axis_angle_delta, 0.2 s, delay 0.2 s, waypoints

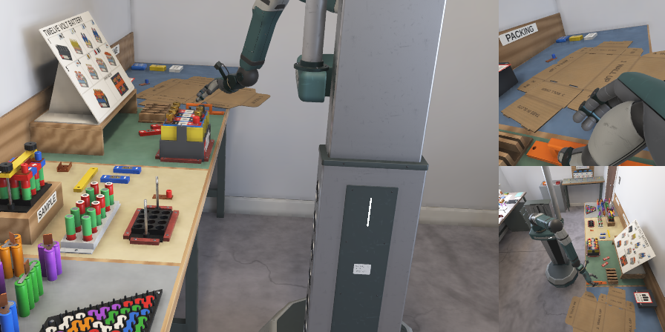R 504 526 881, 0 79 -61, 100 1 0, 34, tips 15 22 124, 21 72 125, 4 71 125. Base. Camera -1511 282 1431, 93 2 -37, 4 -100 4

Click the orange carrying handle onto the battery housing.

position: -0.2 -0.2 -0.5; rotation: -0.99 -0.01 0.11 0.7; gripper: 3.4; thumb: 0.0 0.0 0.0; index: 0.0 0.0 0.0; middle: 0.0 -0.1 0.0
base: 0.0 0.0 0.0
